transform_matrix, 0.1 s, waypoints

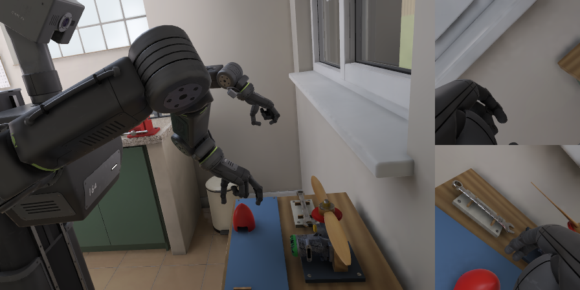R 422 55 80, 0 -1 -100, 98 -18 0, 74, tips 13 -4 104, 20 83 105, 5 83 105, -8 33 55, -18 33 50. L 525 354 177, 0 0 -100, -100 9 0, 15, tips 14 -20 90, 14 -58 91, 5 -37 62, -8 -34 55, -18 -33 50. Base. Camera 450 -599 448, -9 94 -31, 99 5 -15
right matrix: 0.178 0.984 -0.001 0.422 0.984 -0.178 -0.006 0.055 -0.006 0.000 -1.000 0.080; gripper: 0.074; thumb: 0.013 -0.004 0.104; index: 0.020 0.083 0.105; middle: 0.005 0.083 0.105; ring: -0.008 0.033 0.055; little: -0.018 0.033 0.050
left matrix: -0.086 -0.996 0.002 0.525 -0.996 0.086 -0.004 0.354 0.004 -0.002 -1.000 0.177; gripper: 0.015; thumb: 0.014 -0.020 0.090; index: 0.014 -0.058 0.091; middle: 0.005 -0.037 0.062; ring: -0.008 -0.034 0.055; little: -0.018 -0.033 0.050
base: 0.000 0.000 0.000

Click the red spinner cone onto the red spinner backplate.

right matrix: 0.170 0.985 0.003 0.422 0.985 -0.170 -0.007 0.057 -0.007 0.004 -1.000 0.036; ring: -0.008 0.034 0.055
left matrix: -0.088 -0.996 -0.003 0.525 -0.996 0.088 0.001 0.354 0.000 0.003 -1.000 0.176; index: 0.015 -0.059 0.092; middle: 0.005 -0.037 0.061; ring: -0.009 -0.033 0.055; little: -0.018 -0.033 0.048
